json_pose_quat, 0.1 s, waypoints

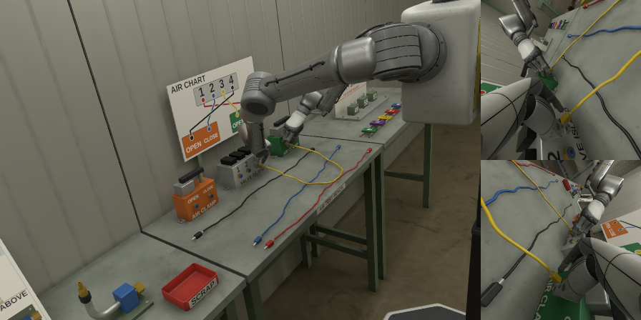R 765 -257 63, 41 4 -91, -2 100 4, 14, tips 15 30 134, 17 72 135, 7 47 80, -11 43 71. L 761 -25 64, 41 -2 -91, -3 100 -3, 14, tips 15 -29 134, 17 -72 136, 7 -47 80, -11 -44 71. Base. Camera -227 1085 720, 65 -65 -39, -75 -64 -16
{"right": {"position": [0.765, -0.257, 0.063], "rotation": [0.212, -0.005, 0.977, 0.020], "gripper": 0.014, "thumb": [0.015, 0.030, 0.134], "index": [0.017, 0.072, 0.135], "middle": [0.007, 0.047, 0.080], "ring": [-0.011, 0.043, 0.071]}, "left": {"position": [0.761, -0.025, 0.064], "rotation": [0.209, -0.017, 0.978, -0.014], "gripper": 0.014, "thumb": [0.015, -0.029, 0.134], "index": [0.017, -0.072, 0.136], "middle": [0.007, -0.047, 0.080], "ring": [-0.011, -0.044, 0.071]}, "base": [0.000, 0.000, 0.000]}

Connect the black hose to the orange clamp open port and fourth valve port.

{"right": {"position": [0.744, -0.263, 0.093], "rotation": [0.212, 0.038, 0.976, 0.011], "gripper": 0.013, "thumb": [0.015, 0.029, 0.134], "index": [0.017, 0.071, 0.135], "ring": [-0.011, 0.043, 0.070]}, "left": {"position": [0.747, -0.024, 0.094], "rotation": [0.211, -0.013, 0.977, -0.016], "thumb": [0.015, -0.030, 0.134], "middle": [0.007, -0.047, 0.081], "ring": [-0.011, -0.044, 0.072]}, "base": [0.000, 0.000, 0.001]}
